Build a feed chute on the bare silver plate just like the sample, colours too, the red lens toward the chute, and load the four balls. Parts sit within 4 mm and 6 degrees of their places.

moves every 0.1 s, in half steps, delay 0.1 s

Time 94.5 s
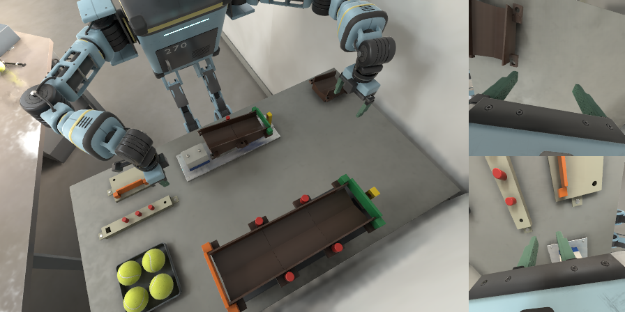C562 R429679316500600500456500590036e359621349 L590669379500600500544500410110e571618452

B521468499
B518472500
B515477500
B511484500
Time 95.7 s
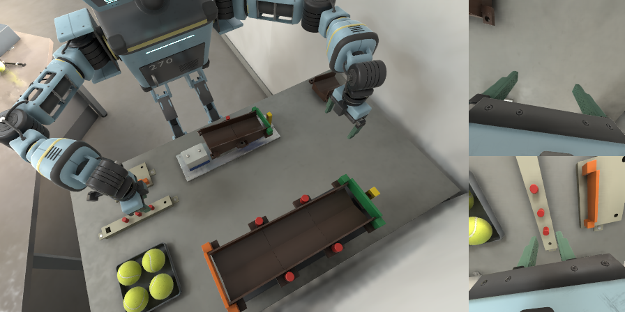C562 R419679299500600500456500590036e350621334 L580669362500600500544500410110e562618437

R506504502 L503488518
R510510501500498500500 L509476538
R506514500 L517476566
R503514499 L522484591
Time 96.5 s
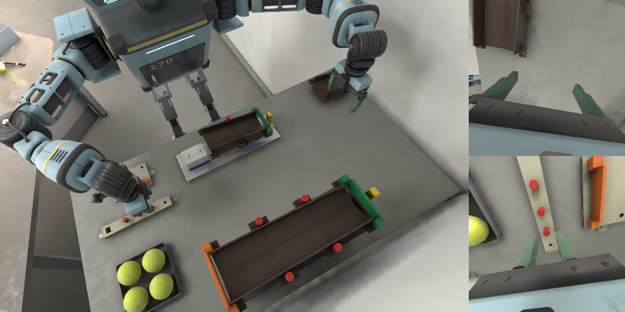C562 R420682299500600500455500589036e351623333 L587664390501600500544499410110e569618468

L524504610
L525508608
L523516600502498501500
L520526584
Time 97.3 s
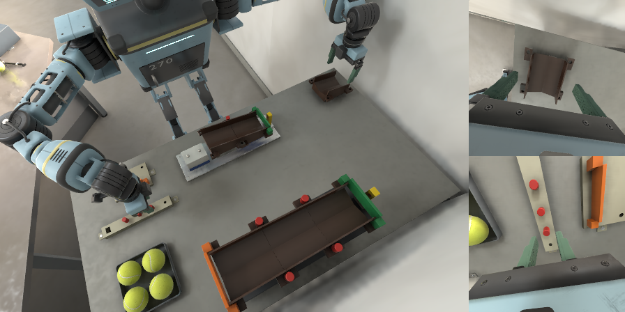C562 R420682299500600500455500589036e351623333 L594672423501600500545500411110e566622494

hold
hold
hold
R500522500 L498518499e499514502
R502540501 L498538499
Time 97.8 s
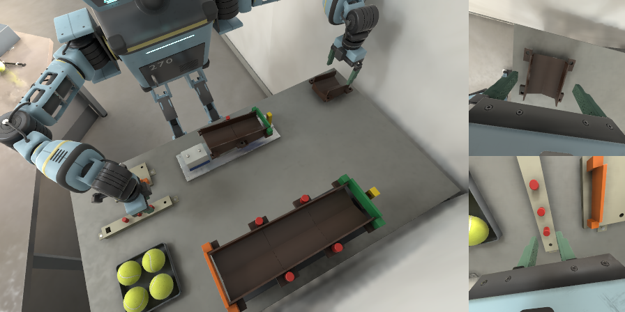C562 R420682299500600500455500589036e351624333 L594673423501600500545500411110e566623495

R499542502499500502500 L497548501498500499500
R502524501 L498546499
R500516500 L499542502
L500530500
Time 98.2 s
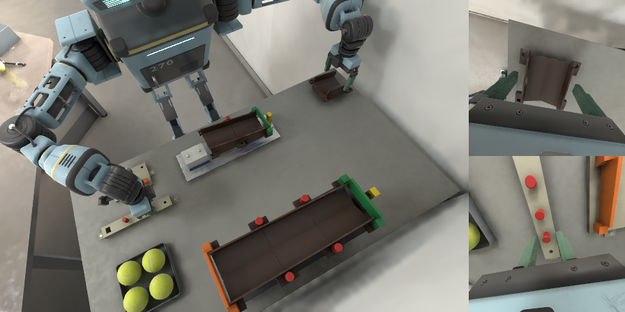C562 R420689299500600500455500589036e351627333 L593682423501600500545499411110e566625495

L501516498
L500506500
hold
hold
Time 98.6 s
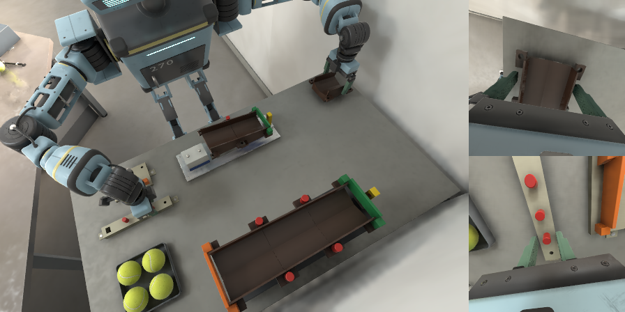C562 R420690299500600500455500589036e352627333 L593686423501600499545499411110e566625495

hold
R500500500500502500464 L500500500500500500460
L500500500500500500460
L500500500500500500460
L500500500500500500460
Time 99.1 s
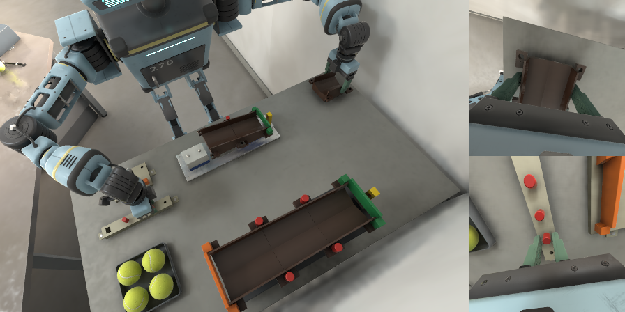C562 R420690299500600500456500590014e352627333 L593686423501600499545499411088e566625495

L500500500500500500490
L500500500500500500490
R500490500 L500490500500500500490
R500472500 L498472499
R500454500 L489450495
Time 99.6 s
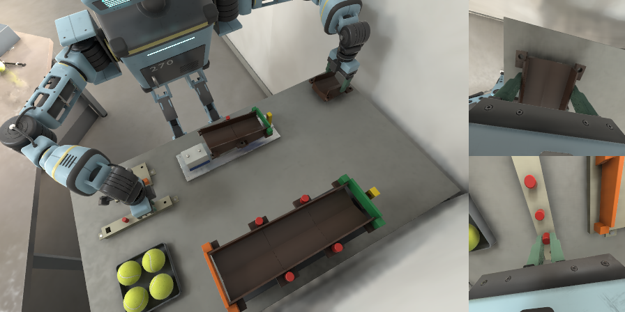C562 R420687299500600500456500590013e351626333 L593683423501600500545499411088e566625495

R501442503500502500500 L473434485
R506426506502510501500 L451434474
R517408512502524501500 L428448463
R535400521500540500500e526450496 L413466456
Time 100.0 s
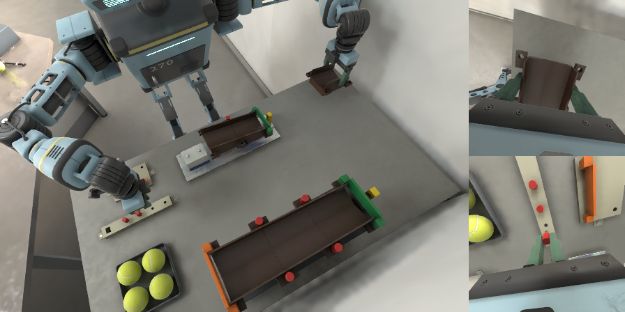C562 R421674300500600500461500592013e352622333 L586672419501600500545499411088e566624494

R556406534500550500500 L407484454501500503500e511492466
R575426549502556501500 L406494454e511488459
R591450558500558500500 L404498451e509490450
R598476562500558500500 L407508454e509498450
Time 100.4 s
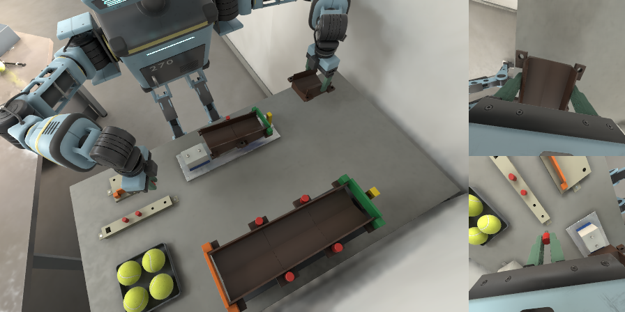C562 R437655310499600500504500600013e364610332 L563669408501600500545500411088e568622484

R602486563500558500500 L416512459e507496445
R602496563503558499500 L436516470
R603502566503558499500 L460518481
R603500566500558500500 L480516492
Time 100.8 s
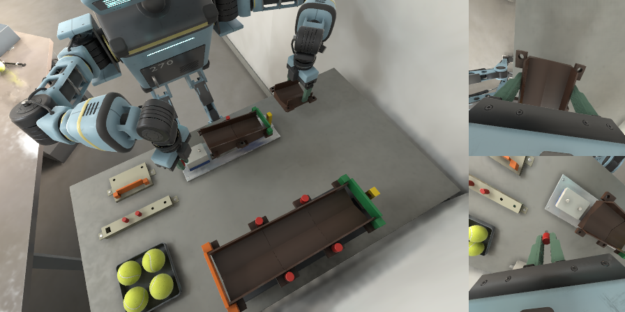C562 R459654324500600501546500589013e384607333 L549672401500600500545500411088e569622475

R603500566500558500500 L495508496
R604502564500558500500
R602504563501558498500 L500498500
R601510565501550498500
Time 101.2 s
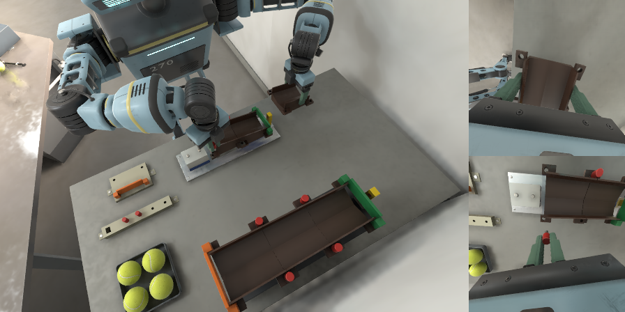C562 R482654338500600501579500561013e405605339 L548674400500600500545500411088e569622474

R598518562500538500500
R575534549498524499500
R538552525
R511554505
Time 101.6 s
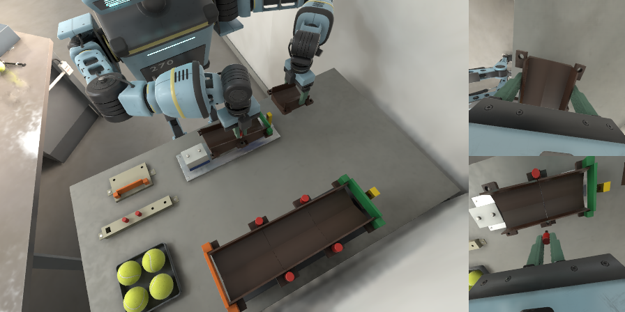C562 R498659348500600500589500545013e420607346 L548674400500600500545500411088e569622474

R501536498
R500518500
hold
hold
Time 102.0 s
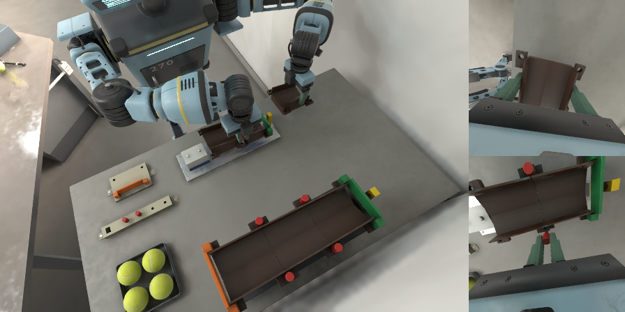C562 R498666348500600500589500545013e421611346 L548674400500600500545500411088e569622474

hold
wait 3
R497504501
R496508501
R495510503
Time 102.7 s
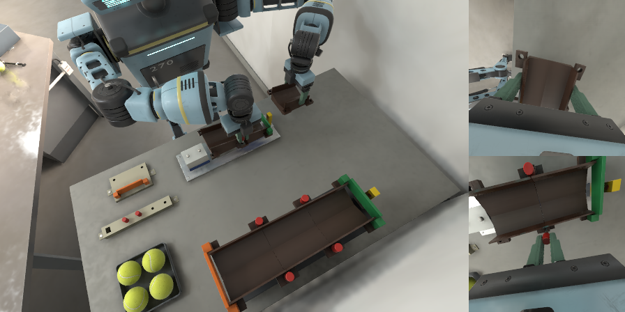C562 R498667348500600500589500545013e420612346 L548674400500600500545500411088e569622474

R497508503
R497508501
R498510499
R500510500
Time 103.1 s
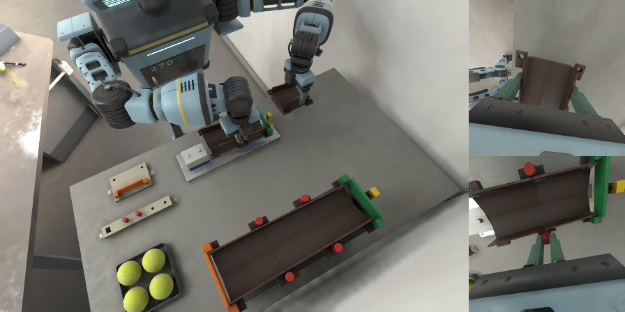C562 R497669348500600500589500545013e420613345 L548674400500600500545500411088e569622474

R500510500
R500510500
R500510500
R500508500
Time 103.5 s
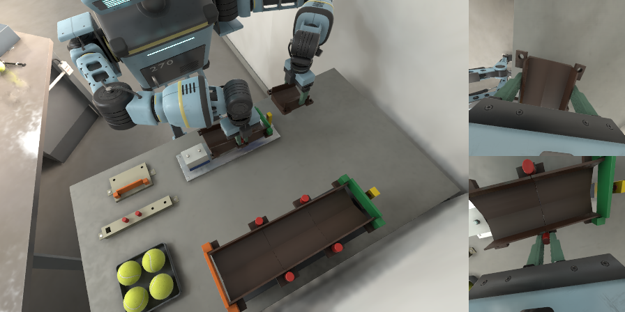C562 R497671348500600500589500545013e420614345 L548674400500600500545500411088e569622474

R500508500
R500510500
R500512500
R500512500
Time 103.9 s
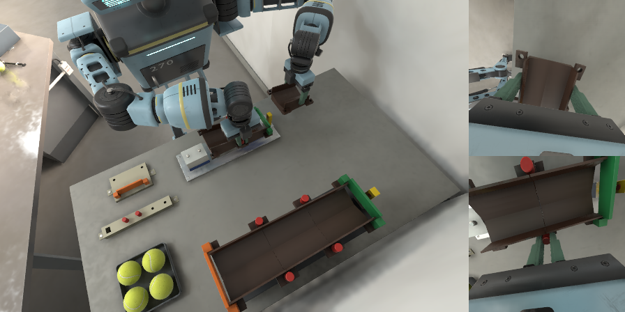C562 R497673348500600500589500545013e420615345 L548674400500600500545500411088e569622474

R500510500
hold
hold
R498502499500500500523
R498500499
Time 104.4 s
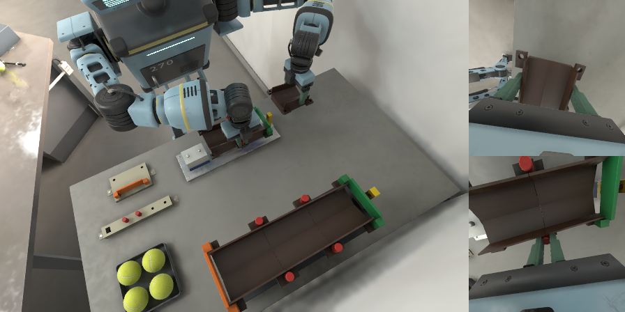C562 R497674348500600500589500545013e420615345 L548673400500600500545500411088e569622474

hold
L500494500
L498476499
R500496500 L495452496
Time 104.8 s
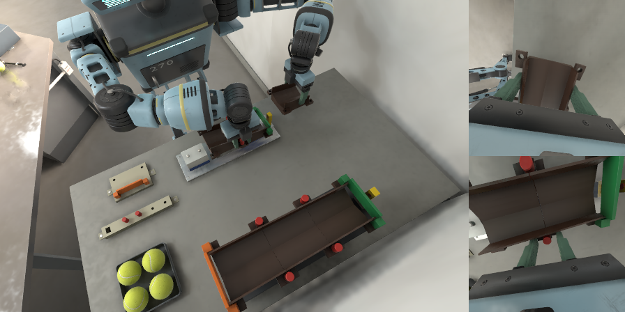C562 R497674348501600500589500545036e420615345 L548673400500600500545500411088e569622474

R499476502 L481426488
R496452499 L463412476
R476438484500496500500 L439418462
R448438467500488500500 L417438451
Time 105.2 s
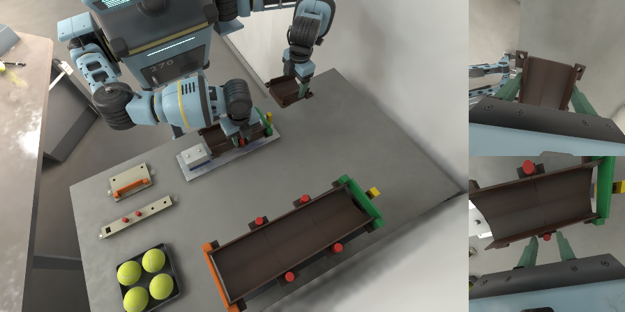C562 R496667348500600500589500546036e418611344 L542657397500600500545500411088e569616465

R421456450500472500500 L405462443e483466407
R404478439500458500500 L400478439e473466399
R397494434500450500500 L398490437
R394498436500446500500 L398498439
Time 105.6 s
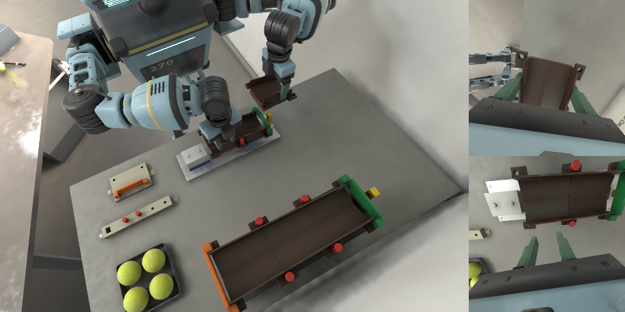C562 R479659337501600500576500565036e398609335 L521649384500600500545500411088e564610442

R396498436500444500500e396504476 L398500439
R396500436500442500500e400504484 L398498439
R394500436499442502500 L400498439
R395502434499444502500 L400500439
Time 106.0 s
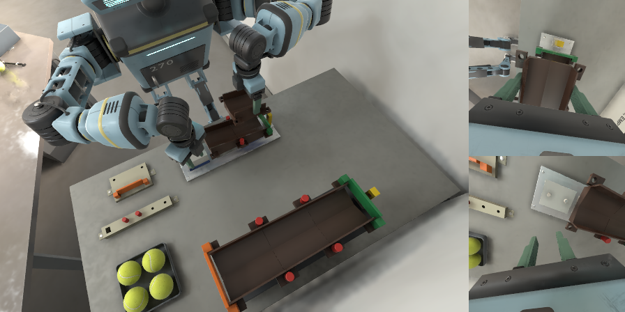C562 R456659323501600500542500591036e376610331 L499649370500600500545500411088e551606421

R397502434500444500500 L398500439
R396500436500442500500 L398498437
R394506436499442502500 L398500439e410486432
R398516437497444501500e429512513 L400504439e404486439
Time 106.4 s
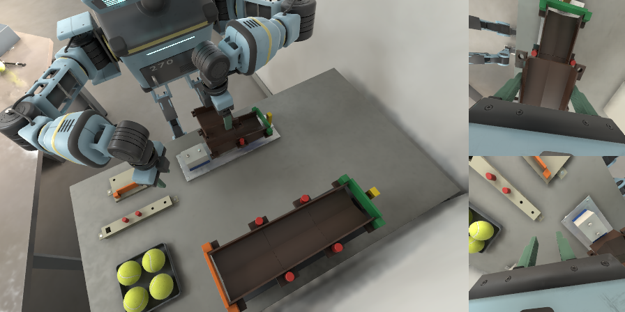C562 R436659310501600501506499600036e362613332 L480649358500600500545500411088e538605407

R404536439498444499500e435516513 L401514440
R414554446500448500500 L410524445
R437576461500462500500 L444542466
R463584476500476500500 L481550486
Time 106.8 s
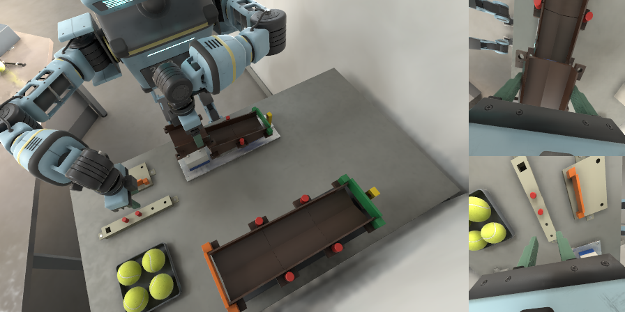C562 R413669296500600501462499593036e346619335 L457654344500600501545500411088e515606393

R487570490499488502500 L503540499
R497544497 L504522501
R500520500 L502508501
L500502500
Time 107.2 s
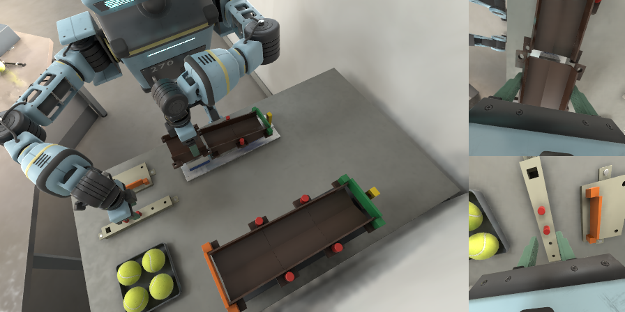C562 R410682294500600501455499589036e345624335 L456662344500600500545500411088e515610393

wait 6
R499500502
hold
hold
hold
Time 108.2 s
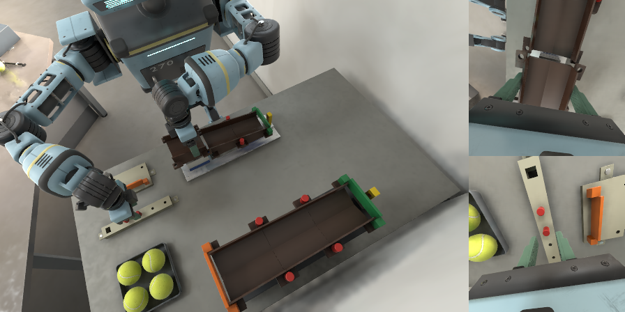C562 R410682294500600501455499589036e345624335 L456662344500600500545500411088e515610393

L500500500
L500504500
L501506498
L501506498
L500504500
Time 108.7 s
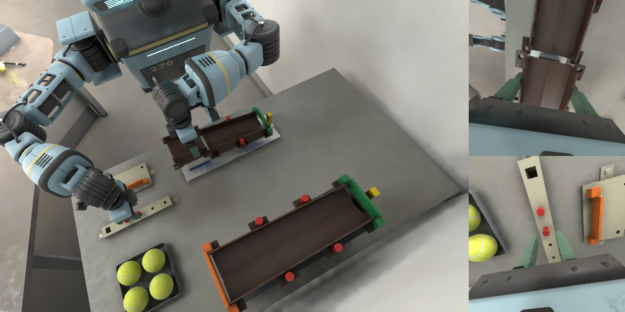C562 R410682294500600501455499589036e345624335 L456663343500600500545500411088e515611393

L503504503
L506504502
R500500500 L508504502
L507502504
